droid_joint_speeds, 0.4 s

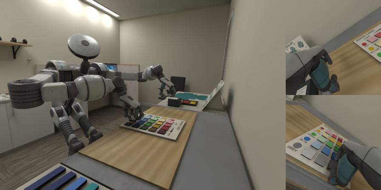R joints 119 41 -86 120 -130 81 -106, 712 -42 36, 0 0 -100, 99 12 0, 19, tips 25 30 133, 26 84 136, 9 56 79. L joints 116 67 -69 111 62 -78 51, 769 357 131, 0 0 -100, -99 -13 0, 27, tips 24 -25 133, 25 -91 135, 9 -54 93. Torso joints 283. Base. Camera 1230 -721 368, -54 82 -19, 83 55 3

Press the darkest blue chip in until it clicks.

[-0.03, 0.01, -0.02, 0.00, -0.04, -0.02, 0.01, 0.97, 0.000, 0.000, 0.000, 0.000, 0.000, 0.000, 0.000, 0.000, 0.000, 0.00, 0.00, 0.00, 0.00, 0.00, 0.00, 0.00, 0.77, 0.000, 0.000, 0.000, 0.000, 0.000, 0.000, 0.000, 0.000, 0.000, 0.000, 0.000, 0.000, 0.000]
